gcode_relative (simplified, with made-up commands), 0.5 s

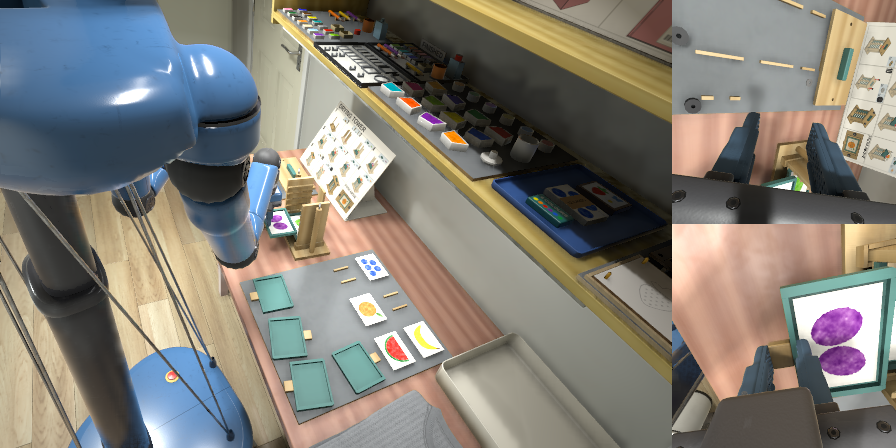R 415 133 88, 0 0 -100, 96 -27 0, 25. L 420 380 209, 53 0 -85, 82 -23 52, 46. Base. Camera -145 -694 954, 56 52 -64, 77 -62 17

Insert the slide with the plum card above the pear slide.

T1 G91 G1 X71.3 Y-20.1 Z-0.6 A0.0 B0.0 C0.0 S19.2
